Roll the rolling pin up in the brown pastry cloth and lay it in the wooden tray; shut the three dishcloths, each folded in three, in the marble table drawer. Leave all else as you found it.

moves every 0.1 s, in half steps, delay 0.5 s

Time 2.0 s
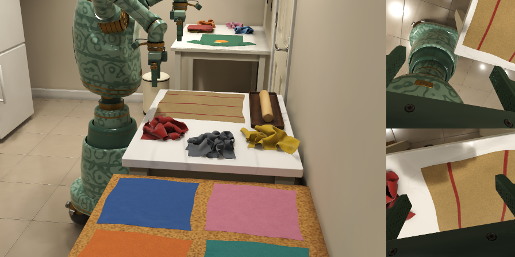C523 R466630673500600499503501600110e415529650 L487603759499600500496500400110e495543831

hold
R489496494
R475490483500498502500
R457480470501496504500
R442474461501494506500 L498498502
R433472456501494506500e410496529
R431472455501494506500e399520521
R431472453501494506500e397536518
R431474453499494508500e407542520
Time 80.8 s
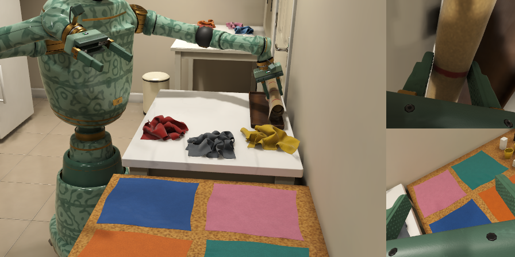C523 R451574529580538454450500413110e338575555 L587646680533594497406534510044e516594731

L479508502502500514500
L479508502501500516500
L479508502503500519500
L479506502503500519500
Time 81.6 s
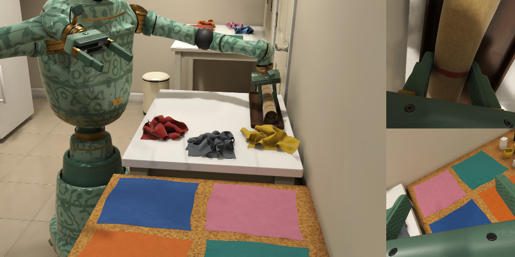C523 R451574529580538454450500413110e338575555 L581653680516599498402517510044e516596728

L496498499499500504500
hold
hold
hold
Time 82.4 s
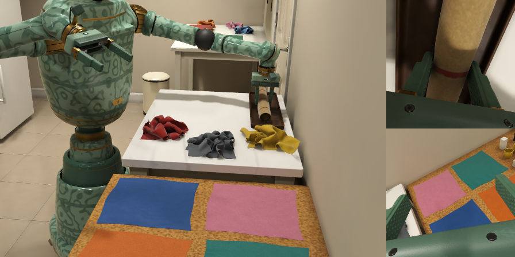C523 R451574529580538454450500413110e338575555 L576655681498600500401498510044e516595720

L498504502
L498502502
L498502500
L498504500
L500496500
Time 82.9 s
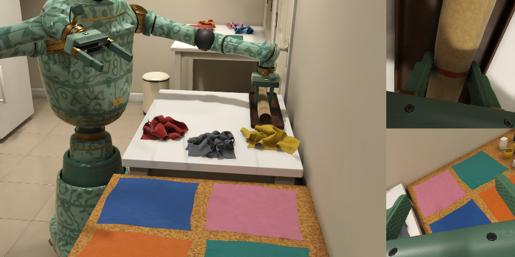C523 R451574529580538454450500413110e338575555 L575656681498600500401498510044e516595721

hold
hold
hold
hold
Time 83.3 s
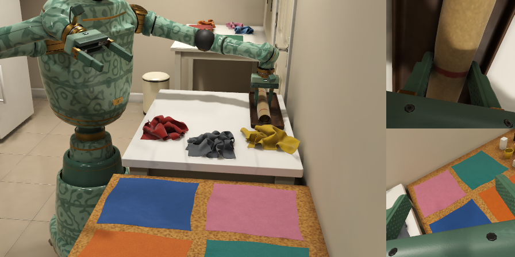C523 R451574529580537454450500413110e338575555 L575657681499600500401499510044e516596721

hold
L498500502500500500510
hold
hold
L500500500
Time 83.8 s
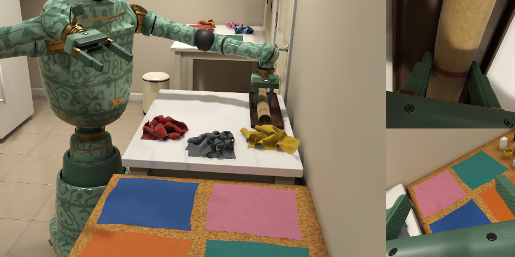C523 R451574529580537454450500413110e338575555 L575657681498600500401498510044e516596720

hold
L500500500500500500490
hold
hold
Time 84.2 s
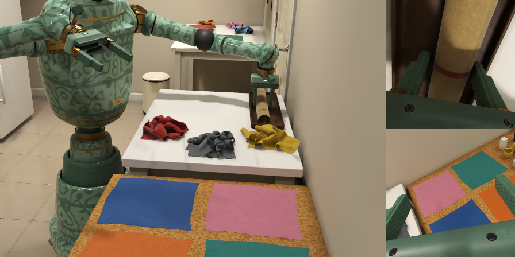C523 R451574529580537454450500413110e338575555 L575657681498600500401498510054e516596721

L500498500500500500504
hold
L498500500500500500508
hold
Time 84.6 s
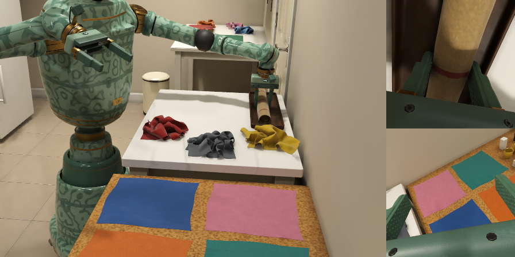C523 R451574529580537454450500413110e338575555 L575657681498600500401498510044e516596720

L500498502500500500504
hold
L500498500500500500506
L500494500
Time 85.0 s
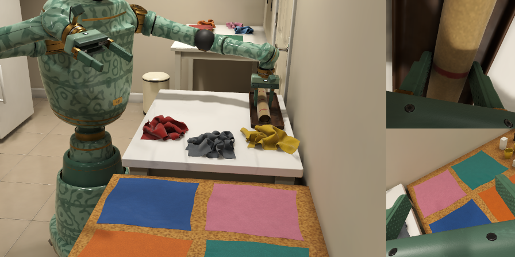C523 R451574529580537454450500413110e338575555 L575657681498600500401498510052e516596720

L500486500500500500504
L500470500
L500452502
L496440501
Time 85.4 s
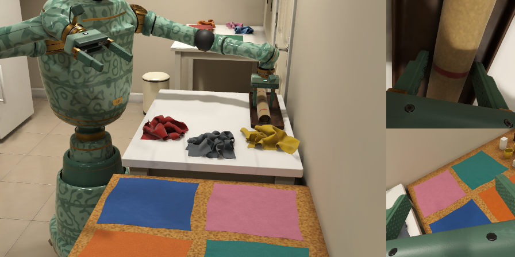C523 R451574529580537454450500413110e338575555 L575657681498600500401498510063e516596720

L490436500
L479438502
L465450504
L471468505
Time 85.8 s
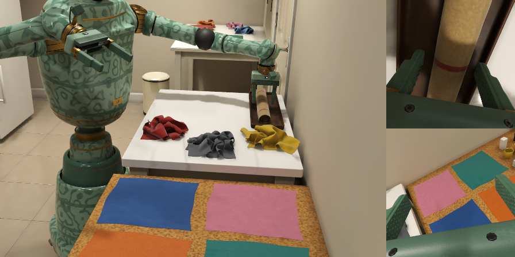C523 R451574529580537454450500413110e338575555 L576652681498600500401498510066e516594721

L487488502
hold
L498500500
hold
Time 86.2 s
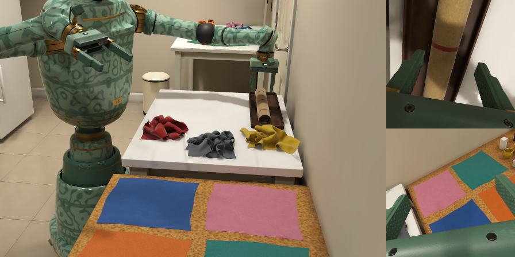C523 R451574528580537454450500413110e338575555 L572639681499600500401499510066e517590726

hold
R486494489498504498500 L496496501
R468488472496510497500 L487490502500500498503
R449480454495516495500 L479484504
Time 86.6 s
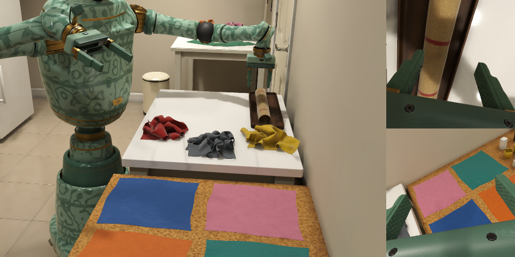C523 R451574528580538454450500413110e338575555 L569636681498600500401498510066e517589730

R433474440493522493500 L471480505500500500504
R428474437491526492500e464510530 L467478504500498500500
R428474439491526492500e471514527 L465478504
R427472442492526490500e473512528 L463478504
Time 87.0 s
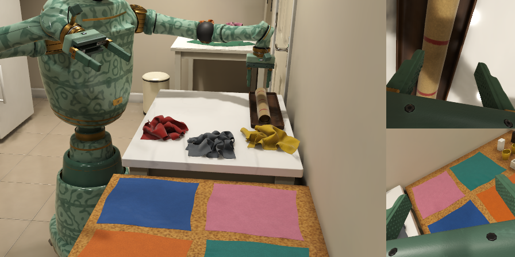C523 R449574527579536451448500415110e337575556 L569636682498600500401498510066e517589731

R426472446492526490500e473510528 L461478501500500500505
R427474455489524492500e477514526 L461476501
R428474461489524492500 L459476503500498500500
R429474467491526492500 L457478503
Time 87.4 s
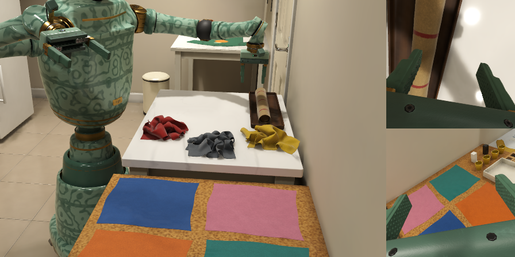C523 R435568514572529437434498425110e330576562 L562631683499600500400499509072e517588737

R427474475491526492500 L457478503500500500504
R428474483491526492500e484514524 L455476502500498500500
R428474491491526492500e486518522 L453476502
R429476498490528496500e486512522 L453476500500498500500
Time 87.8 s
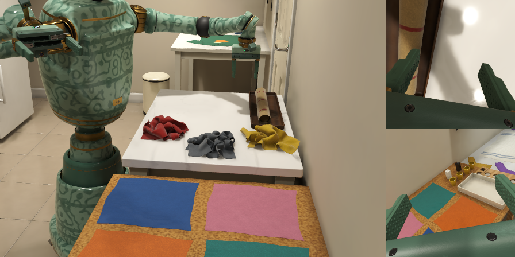C523 R419563503560520423421498438110e324579568 L554626683500600500400500509077e516585743

R429476500488530498500e488508520 L450476497500496500504
R429476502488530498500e488508520 L448476495500494502500
R429476502490530498500e491512515 L445476492500494502500
R427476501490530498500 L443476492
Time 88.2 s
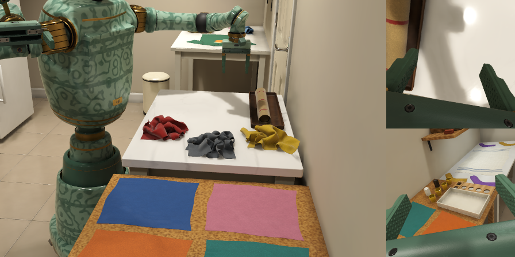C523 R403557498545511411411499455110e320582574 L544621684501600500400501508081e515582748

R426476503490530498500 L439476489500496500503
R428478506490530498500e494510513 L437476489500494502500
R432478508488530498500 L439476487500496502500
R434478509488528498500 L439476487500496502500
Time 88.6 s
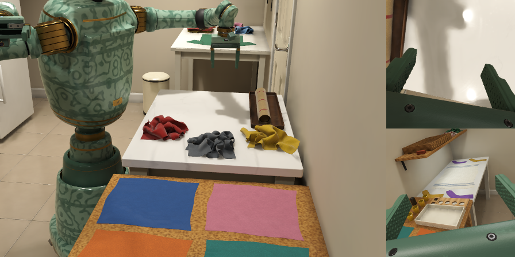C523 R387552498524503403403498476110e317584579 L532616683501600501400501504085e514578751

R439480510492526501500 L443478488500496500500
R454484510494522499500e497504504 L453482490
R466490508494516499500e502506500 L467488492500498502503
R481492505e502506500 L481494495
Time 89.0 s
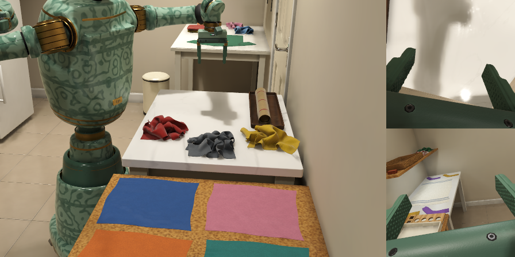C523 R371547499501495400400499499110e315586582 L519611681501600500400501501088e514572752

R491496503 L492496499
hold
hold
hold
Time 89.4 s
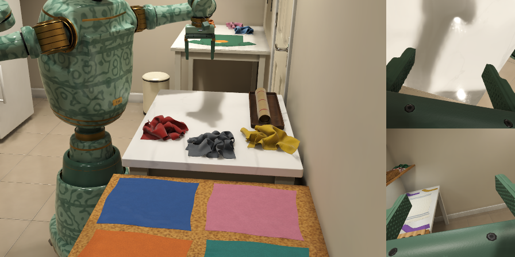C523 R359543501483489402401500517110e314587584 L507607679501600501400501498088e514567749

hold
R486498508500508500500
R471498515500516500500
R457498525500524500500
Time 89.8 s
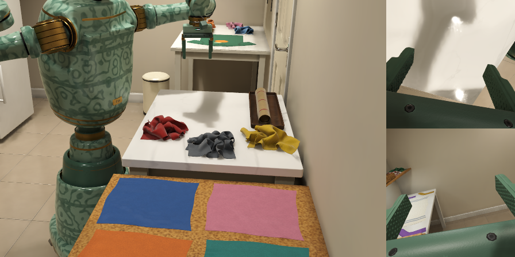C523 R357542502481488403402500519110e314588585 L506606678500600501400500498091e514566749

R448498531500530500500e500508500
R445496533500532500500
R443496533500532498500
R443496535500532498500
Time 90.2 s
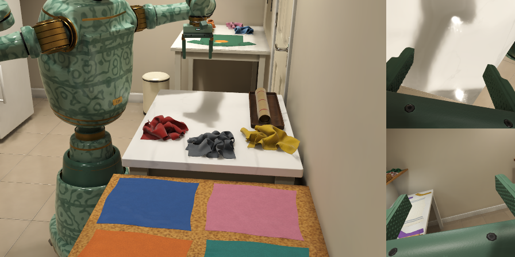C523 R355542503477488403403500523110e314588585 L506606678500600500400500498091e514566749

R443496535500532500500e502510498
R445498535500532500500e503510496
R445498535500532500500e505514497
R445496535500532500500
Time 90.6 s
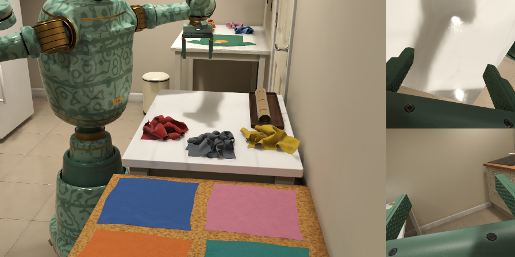C523 R344542509457488411410500543110e314588585 L506606678500600500400500498091e514566749

R445498535500532500500
R445498537500532500500
R447496537500532500500
R447496537500532500500
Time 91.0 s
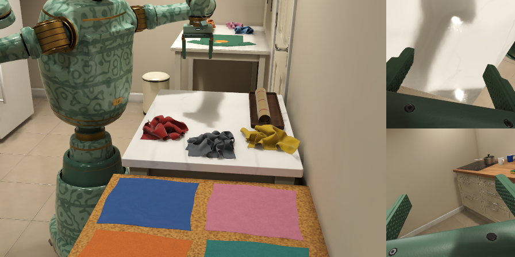C523 R332541517437488423423500564110e314590585 L506606678500600500400500498091e515566749

R447498537500530498500
R451498534500528498500
R458498531500526500500
R469498525498520502500e504510501
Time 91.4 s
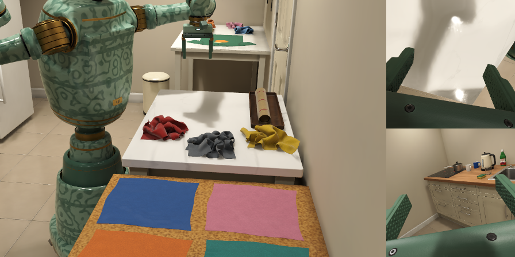C523 R320541525420488441440500580110e314592586 L506606678500600500400500498091e515566749

R479498517500514500500
R488500508500508500500
hold
hold
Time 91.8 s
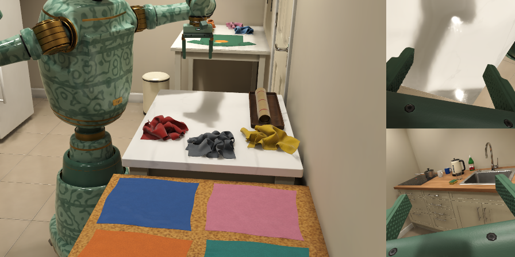C523 R309540533409488460460500591110e314594586 L506606678500600500400500498091e515566749

hold
B500500498
B499498491
B498496480
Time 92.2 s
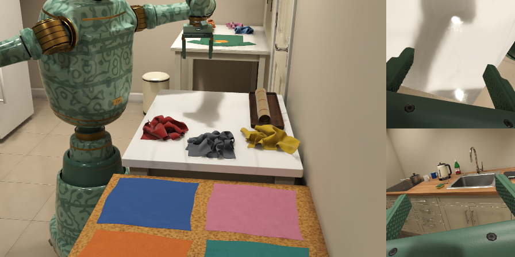C523 R305540536406488468468500595110e315596587 L506606678500600500400500498091e514566749

R496500499 B498495470
B497494461
B496492453
B495490445
B494489437
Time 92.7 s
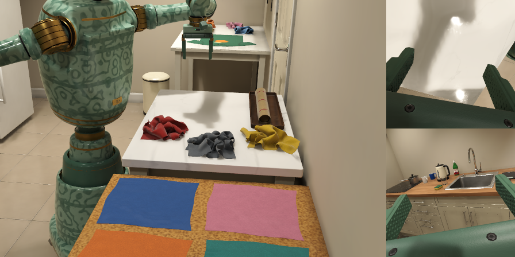C523 R302540538405488470470500595110e313596587 L506606676500600500400500500091e515566747

B494489431
B494488428
B493487424
B493487423
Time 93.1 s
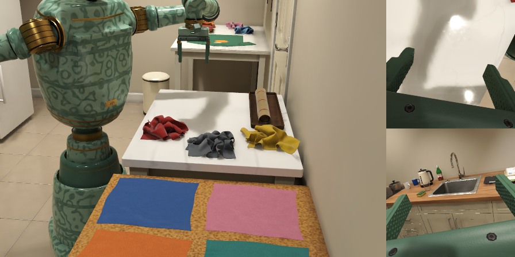C523 R281540549402488483482500598110e300596596 L501606660500600500401500513091e519566731

B493487423
B493487422
B493487425
B494488429
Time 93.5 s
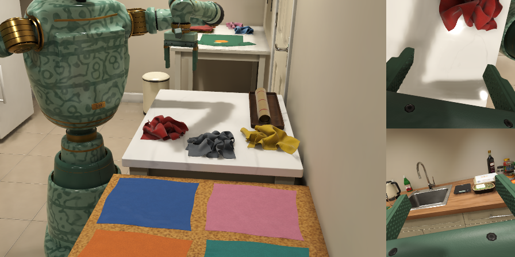C523 R250540574401488504504500600110e279596614 L488606634500600500406500534091e522566701

B494489434
B495490440
B496491446
B496492456
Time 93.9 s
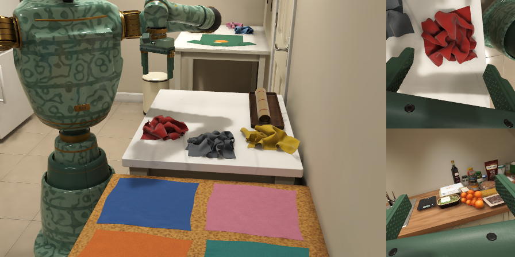C523 R222540608405488528528500596110e261596640 L468606610501600500417500555091e517566667

B497494464
B498495473
B499497483
hold
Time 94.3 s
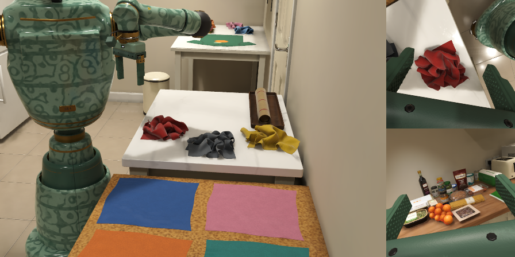C523 R206540641412488546546500589110e250596666 L448606594501600500429500571091e506566639

hold
hold
hold
hold
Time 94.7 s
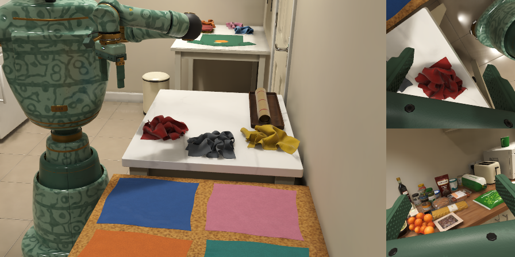C523 R201540658417488555555500583110e247596681 L436606587501600500437500578091e498566624

hold
hold
hold
B500500504
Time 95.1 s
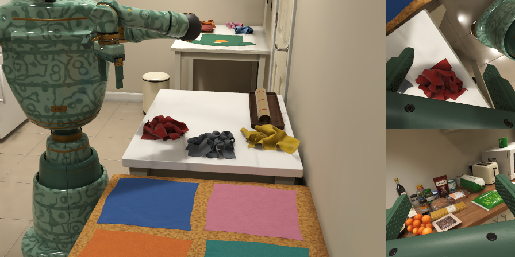C523 R201540659417488555555500583110e247596682 L436606587501600500437500578091e497566623

B500499511
B500498519
B501497527
B501497534
B501497541
B501496548
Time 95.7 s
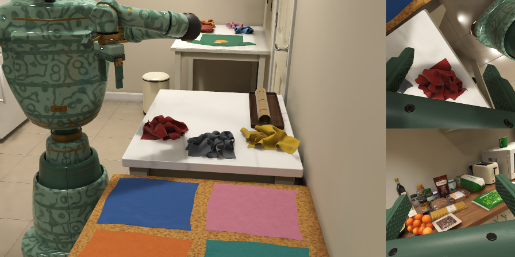C523 R201540658417488555555500583110e247596682 L436606587501600500437500578091e497566624

B501495553
B502495560
B502494564
B502494569
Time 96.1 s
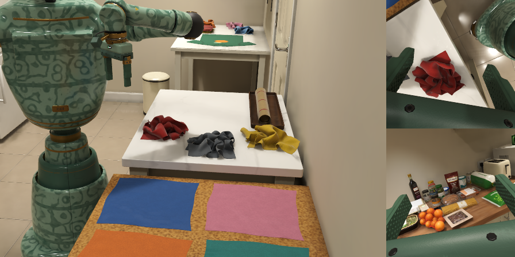C523 R202540644413488548548500588110e246596671 L442606592501600500431500572091e500566633

B502494574
B502493577
B502493578
B502493579
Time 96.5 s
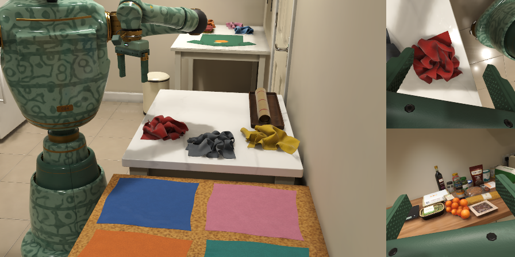C523 R207540616406488533533500594110e246596650 L453606604501600500420500560091e504566654

B502493582
B502493580
B502493582
B502493579
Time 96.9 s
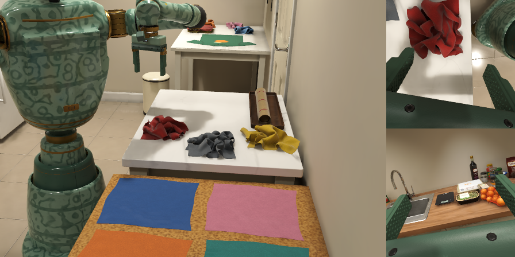C523 R223540580401488511511500599110e253596621 L465606623500600500409500541091e503566683

B502493578
B502493573
B502494570
B502494566
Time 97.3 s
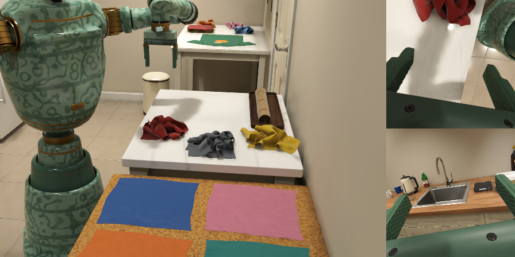C523 R248540545402488487487500599110e268596592 L473606646500600500401500517091e494566714

B502495562
B502495555
B501496550
B501496543
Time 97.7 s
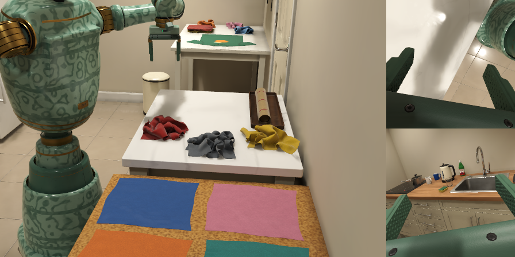C523 R281540518408488464463500593110e288596568 L474606670500600500400500493091e479566741

B501497537
B501497530
B500498522
B500499513
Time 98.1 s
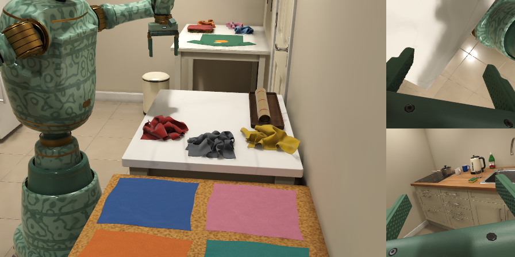C523 R311540502416488447446500584110e308596553 L472606689500600500404500474091e463566759

B500500506
hold
hold
hold
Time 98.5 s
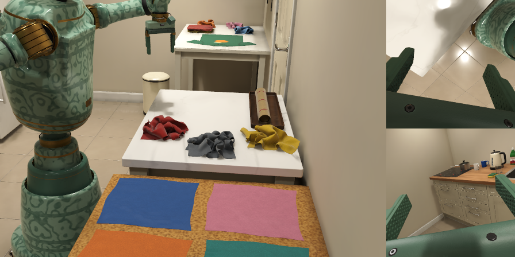C523 R331540496423488437437500577110e322596546 L468606700500600500407500463091e451566769

R511502496502492500500
R526504490504484499500
R537504486506476499500
R546506482506472499500
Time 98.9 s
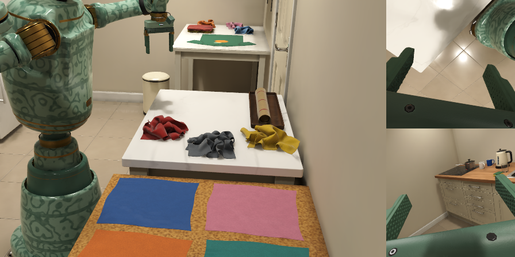C523 R335540495425488435435500576110e325596545 L467606702500600501408500460091e449566771

R550508480506470499500
R550508480507468497500
R550506482509468497500
R552506483508468499500
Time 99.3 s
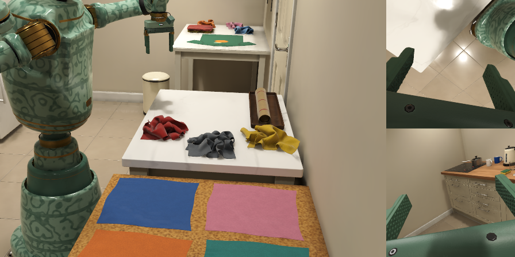C523 R338541493430490429429499570110e325596545 L467606702500600501408500460091e449566770

R551508485506468499500
R549508484508468499500e498498502
R549508484508468499500
R552508483507468497500
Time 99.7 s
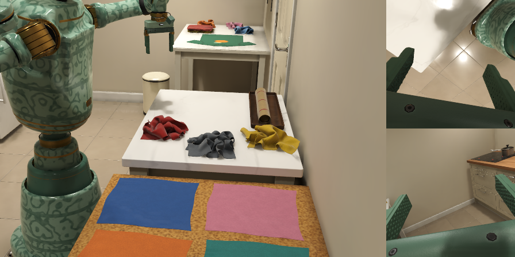C523 R350543489449495414414497551110e325595544 L467606702500600501408500460091e449566770

R551506485507468497500
R551506485508468499500e502502498
R551508485508468499500e509506495
R551508487506468499500
